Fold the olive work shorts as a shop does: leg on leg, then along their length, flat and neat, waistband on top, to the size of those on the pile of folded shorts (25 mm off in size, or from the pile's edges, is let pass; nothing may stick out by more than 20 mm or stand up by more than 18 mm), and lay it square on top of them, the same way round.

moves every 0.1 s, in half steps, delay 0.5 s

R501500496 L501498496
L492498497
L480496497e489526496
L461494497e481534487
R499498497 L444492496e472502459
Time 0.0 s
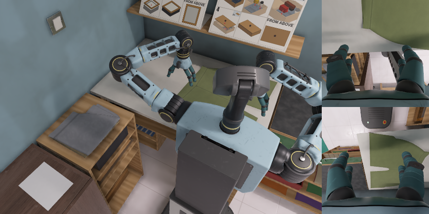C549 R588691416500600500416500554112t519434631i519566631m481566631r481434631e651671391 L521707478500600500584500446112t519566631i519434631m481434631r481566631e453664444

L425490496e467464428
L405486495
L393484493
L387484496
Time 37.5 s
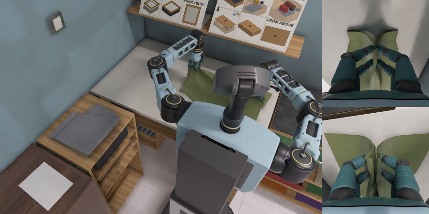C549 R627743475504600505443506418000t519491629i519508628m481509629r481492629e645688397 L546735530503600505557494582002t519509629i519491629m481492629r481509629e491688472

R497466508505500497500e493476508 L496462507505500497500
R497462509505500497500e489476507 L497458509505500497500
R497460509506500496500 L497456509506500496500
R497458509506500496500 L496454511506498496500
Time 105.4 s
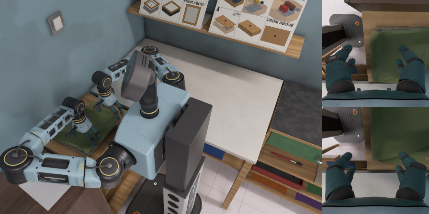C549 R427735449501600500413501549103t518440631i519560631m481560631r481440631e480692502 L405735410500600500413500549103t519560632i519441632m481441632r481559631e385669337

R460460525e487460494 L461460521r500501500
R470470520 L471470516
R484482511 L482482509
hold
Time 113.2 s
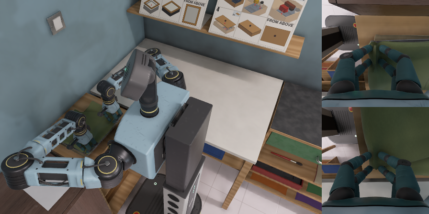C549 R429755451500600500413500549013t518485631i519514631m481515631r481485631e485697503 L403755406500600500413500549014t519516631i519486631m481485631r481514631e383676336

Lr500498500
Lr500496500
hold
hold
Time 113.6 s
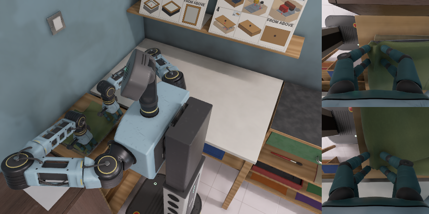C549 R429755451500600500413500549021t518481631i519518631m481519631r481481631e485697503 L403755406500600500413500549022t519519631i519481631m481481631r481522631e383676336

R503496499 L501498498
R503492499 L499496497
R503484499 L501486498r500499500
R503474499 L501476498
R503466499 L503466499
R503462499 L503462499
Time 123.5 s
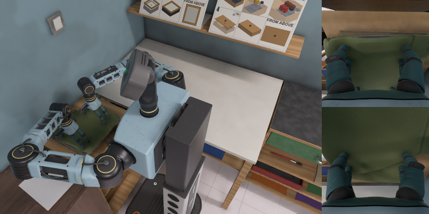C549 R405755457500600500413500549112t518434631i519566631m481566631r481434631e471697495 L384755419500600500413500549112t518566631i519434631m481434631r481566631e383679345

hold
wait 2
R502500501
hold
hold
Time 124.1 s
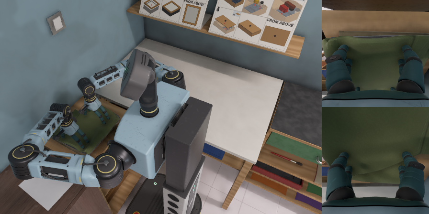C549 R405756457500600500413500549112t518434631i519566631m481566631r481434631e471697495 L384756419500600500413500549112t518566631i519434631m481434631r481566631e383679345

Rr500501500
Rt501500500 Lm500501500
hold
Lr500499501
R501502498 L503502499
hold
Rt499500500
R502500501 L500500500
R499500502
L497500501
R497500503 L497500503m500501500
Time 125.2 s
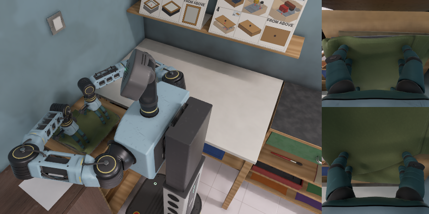C549 R405756457500600500413500549112t519434631i519566631m481566631r481434631e471697495 L384756419500600500413500549112t518566631i519434631m481434631r481566632e383679345

R496500505r500501501 L496500505r500500499
R496500505 L496500505
R496500505 L496500505m500501500
R496500505 L496500505
R496500507 L496500505
R496500507i500501500 L496500505r500501500
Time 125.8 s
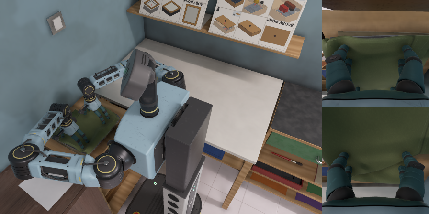C549 R404756457500600500413500549112t518434631i519566631m481566631r481434631e471697495 L383756419500600500413500549112t518566631i519434631m481434631r481565632e383679346

R496500505 L496500505
R497500503 Lr500501500
L499500502
Rt500501500
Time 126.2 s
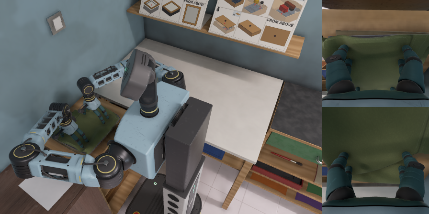C549 R403756458500600500413500549112t518433631i519566631m481566631r481433631e470697495 L383756420500600500413500549112t518566631i519434631m481434631r481565631e384680347

Lm500501501
R502500501i500499500r500502500
Rt500501501
hold
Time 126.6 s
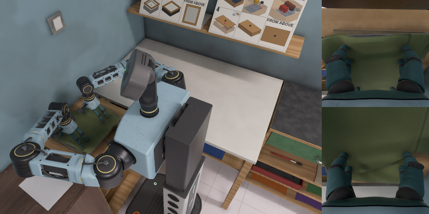C549 R403756459500600500413500549112t518433631i519567631m481566631r481434631e470697495 L382756421500600500413500549112t518566631i519434631m481434631r481566631e384680347

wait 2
R502502501 L500504500
R502504501 L500506500
Rr500500501 L500510500
L503510499
R501504498 Li500501501
hold
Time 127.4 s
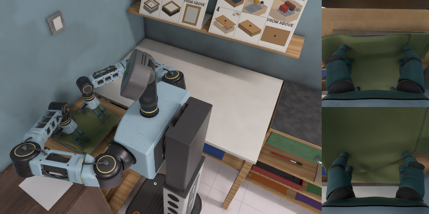C549 R403756459500600500413500549112t518434631i519566631m481566631r481435631e470697495 L382756421500600500413500549112t518566631i519434631m481434631r481566631e384680348

Rt501501500 Lr500499501
Ri500500501 L500506500
R500504500 L500508500m500502501
R499504502t500501500r500500499 L499508502
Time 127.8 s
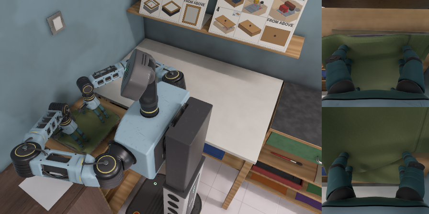C549 R403756459500600500413500549112t518434631i519566631m481566631r481434632e470697495 L382757421500600500413500549112t518566631i519433630m481433631r481567631e384680348

R497504503i500499500 L497508503i500502501m500503501
R496504505 L496506505
R494504504 L496508505
R494504506 L496508505
Rt499502501 L494508504i500504502m500505502
R496504507r500502501 L494506506t500500499r500500499
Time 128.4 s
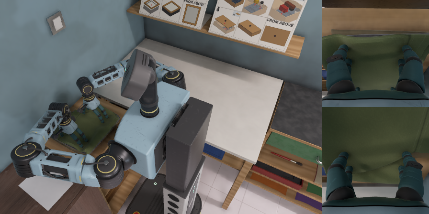C549 R402757459500600500413500549112t519434631i519566632m481566631r481434631e470697495 L381757422500600500413500549112t518566631i519433631m481433631r481566631e384680348

R494504506t499503501i500501499 L494506506i500505501m500506502
L494508506i500506501
R496504505r500504502 Li500506502m500507503
Rt500503501 L497506503501500503500i500506502
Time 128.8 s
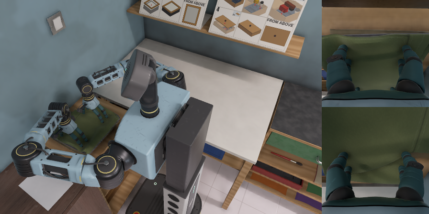C549 R402757460500600500413500549112t519433630i519565632m481566631r481432630e470697494 L381757422500600500413500549112t518566631i519432630m481432630r481566632e384681349

Rt500503502i500501500 Lm500508503
Rr500505502 Lt500501500m500509503
Ri500501500 Li500506502
Lt500501501i500506503
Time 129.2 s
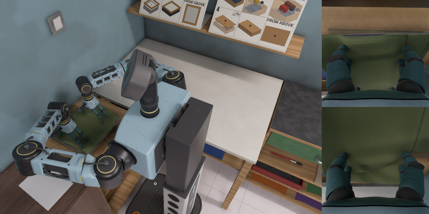C549 R401757461500600500413500549112t518433630i519565631m481566631r481432630e469697494 L380757423501600500413501549112t518566630i519433630m481432630r481565631e384681350

Rr500505502 Li500506503m500509504
L499506502r500501501
R499500502i500499500r500505502 L499504502i500507502m500510503
R499496502 L499500502i500507502m500510503
R499490502t500503501i500499501r500505503 L499494502
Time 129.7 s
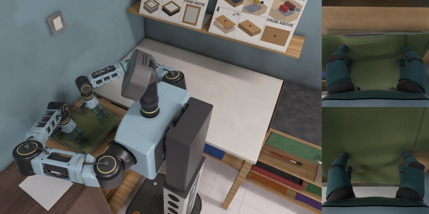C549 R401757461500600500413500549112t518434631i519567631m481566631r481433630e469697494 L380757423501600500413500549112t518566631i519433630m481432630r481566631e384681350

R500482500r500505502 L499486502t501500500
R501472498501500503500 L500476500
R501466496r500501500 L503466499t500499500i500502501m500504501
R503460497t500498499r500497498 L503458499499500502500i500497500m500499500
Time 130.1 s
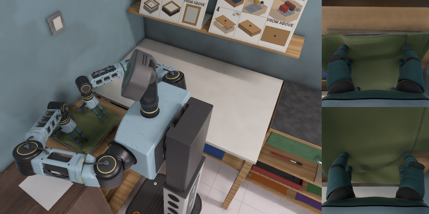C549 R401757461500600500413501549112t518434631i519567631m481566631r481434631e469697494 L380757423501600500413500549112t518567631i519434631m481434631r481567631e384681350

R505456497r500496498 L503454497i500495498m500494498
R504452499 L503454497m500493498
R507450498 L506450496
R513446494r500499500 L511446493m500497499
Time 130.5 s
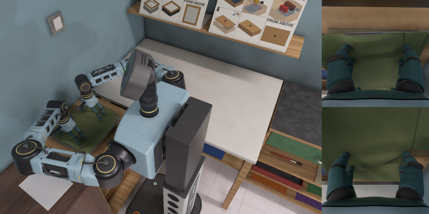C549 R400753461499600500413499549112t518436632i519566632m481566631r481438633e469695495 L379753424500600500413500549111t519566632i519439633m481441633r481567632e384679349

R520440490 L518438489i500499500
R528436486 L527434484
R535430482 L530428479
R542424481e509464510 L536424474
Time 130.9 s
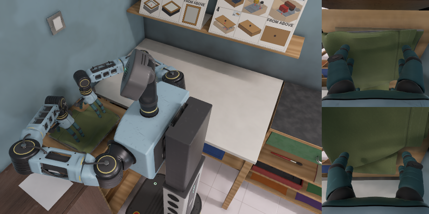C549 R401746461499600500413499549112t518434631i519566632m481566631r481435631e470692495 L380746423499600500413499549112t519566631i519435631m481436632r481567632e384675348

R545422479 L539422473
R544426481 L539424473
R540434482501500498500e511460506 L534434475e508466484
R532448486e508456503 L527448482
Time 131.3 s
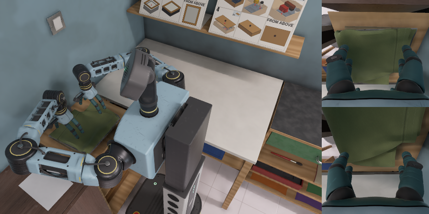C549 R405733459499600500413499549112t518434631i519566632m481566631r481434631e471689497 L383734421499600500413499549112t519566631i519434631m481434631r481567632e384670344

R523462489 L521464488
L511480491
hold
R503498499
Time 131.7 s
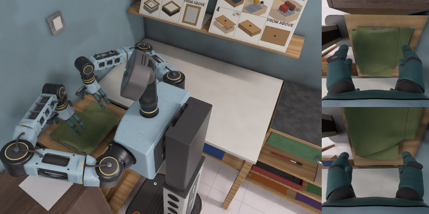C549 R411722456498600500413498549112t518434631i519566632m481566631r481434631e474682499 L389722417499600501413499549112t519566631i519434631m481434631r481567632e386665340

hold
hold
hold
R508500494 L509498497
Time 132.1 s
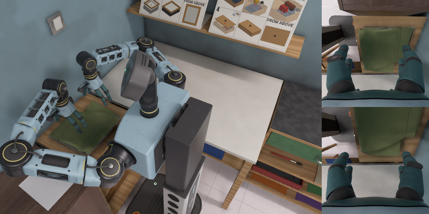C549 R415716455499600501413499549112t518434631i519566632m481566631r481434631e475678499 L392716415499600500413499549112t519566631i519434631m481434631r481567632e386662338

R516500491 L518498491
R529498484 L529498484
R539498479 L537500477
R546498477 L542500474
R546498475 L545500473
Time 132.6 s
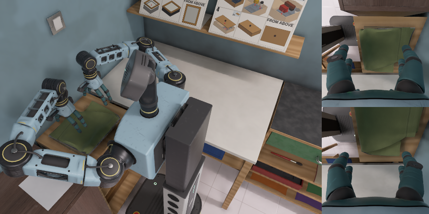C549 R415715455499600501413499549112t518434631i519566632m481566631r481434631e475678499 L392716415499600500413500549112t519566631i519434631m481434631r481567632e386662338

R546498475 L545500473
R546498475499500497500 L547500474
R546498475 L545500473
R546498475 L545500473
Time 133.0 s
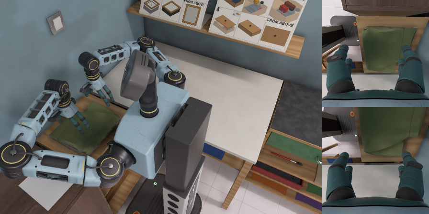C549 R420715452499600501413499549112t518434631i519566632m481566631r481434631e477678501 L397716412499600500413499549112t519566631i519434631m481434631r481567632e387662336

R546498475 L545500473
R546498477 L544498475499498497500
R538498481 L537498479
R529498484 L529500484
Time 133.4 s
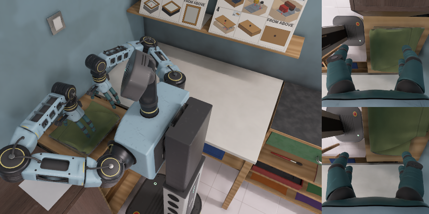C549 R428715448499600501413499549112t518434631i519566632m481566631r481434631e479678502 L405716407499600500413499549112t519566631i519434631m481434631r481567632e387661333

R516498491 L516500491
L508500496500500500500
hold
R503500499
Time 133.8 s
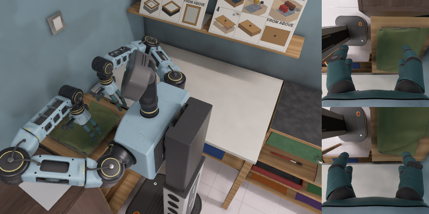C549 R436715444499600501413499549112t518434631i519566632m481566631r481434631e481678503 L413716403499600500413499549112t519566631i519434631m481434631r481567632e387661331

hold
hold
hold
R503510499 L504510499
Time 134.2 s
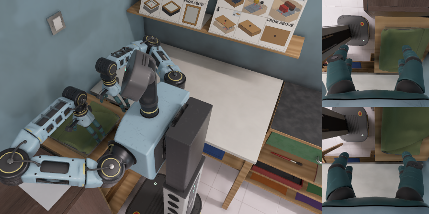C549 R438715443500600500413500549112t518434631i519566632m481566631r481434631e481678503 L415716402500600500412500548112t519566631i519434631m481434631r481567632e387660331

R505522497 L506522500e498500506
R509538499 L510538501
R511552499 L514550503
R513566500 L518562504
R515574501 L520570504
R515576499 L520572504
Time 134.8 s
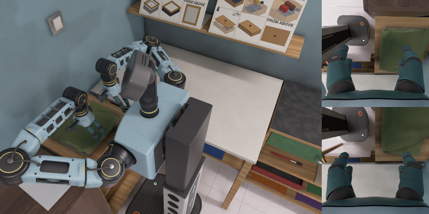C549 R439716443500600500413500549112t518434631i519566632m481566631r481434631e482679503 L415718402500600500412500548112t519566631i519434631m481434631r481567632e387661331

R513574498498500499500 L518570502
R511568498e512526502 L515564501500502500500
R511562499 L513560500
R509554499 L510554501
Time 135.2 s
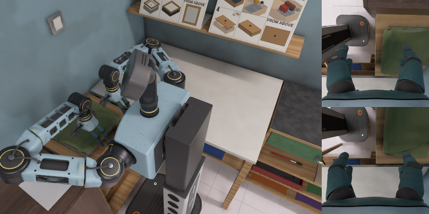C549 R441727443500600500413500549112t518434631i519566632m481566631r481434631e484684504 L418728403500600500412500548112t519566631i519434631m481434631r481567632e386664334

R507548498 L508548501
R504542499 L506542500
R503538499 L503538499
R503534499 L503534499
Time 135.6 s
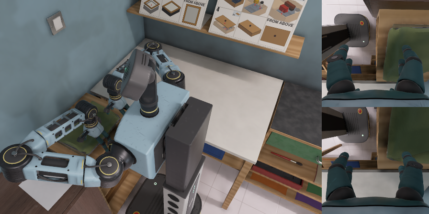C549 R442740443501600500413501549112t518434631i519566632m481566631r481434631e486689505 L420740403500600499413500549112t519566631i519434631m481434631r481567632e384669338

R501532498 L503530499
R501528498 L503528499e499508508
R503524499 L501524498
R503518499 L501518498
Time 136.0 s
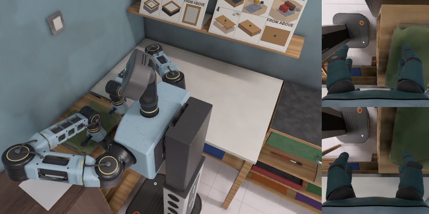C549 R443748443501600500413501549112t518434631i519566632m481566631r481434631e487693505 L421748404500600499413500549112t519566631i519434631m481434631r481567632e384673341

R501512498 L501514498
R501508498 L501510498
Lr500499500
Ri500500499m500500501 Lr500498499
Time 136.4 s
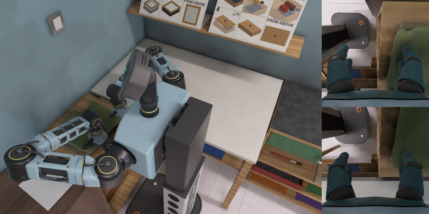C549 R443754443501600500413501549112t518434631i519566632m481566631r481434631e487695504 L421754404500600499413500549112t519566631i519434631m481434631r481567632e384675342

R502502501
Rm500499501
hold
Lt500499500
